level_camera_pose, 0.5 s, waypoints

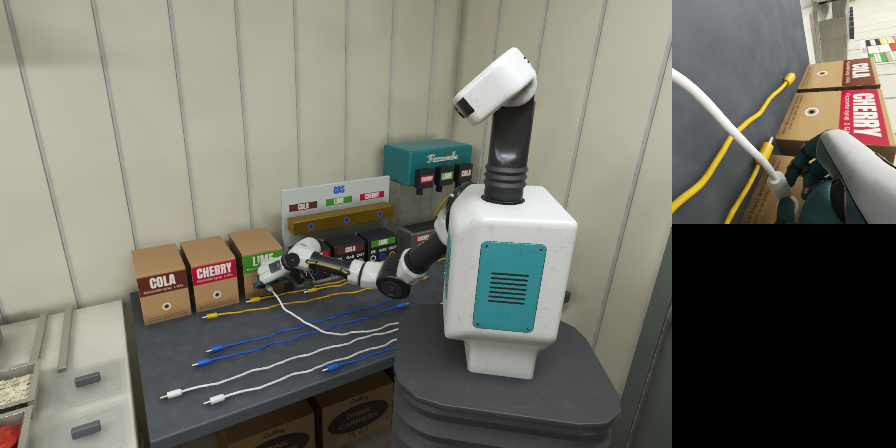R -233 705 1283, -27 76 59, -91 1 -42, 2, tips 14 36 106, 18 60 108, 6 45 63, -10 43 55, -22 42 51. Base. Camera 753, 0 35 94, 100 0 0
R442676571473576559409501458002t500500500i500500500m500500500r500500500l500500500 B500500500

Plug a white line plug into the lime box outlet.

R441676574473576559409501458000t502508496i501493497m500499500r500500501 B501500500
